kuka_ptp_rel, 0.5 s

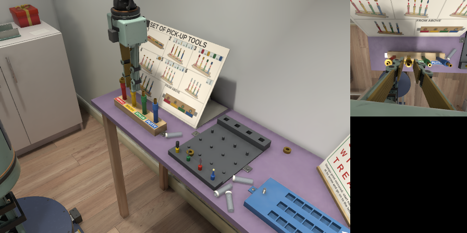R joints 20 31 131 0 18 -15, 559 -197 128, 0 0 -100, -11 -99 0, 32. Torso joints 146. Camera 74 -961 637, 54 59 -59, 74 -67 1

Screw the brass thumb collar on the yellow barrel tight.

PTP_REL {A1 0.00, A2 0.00, A3 0.00, A4 0.00, A5 0.00, A6 0.23}
GRIP(0.0)
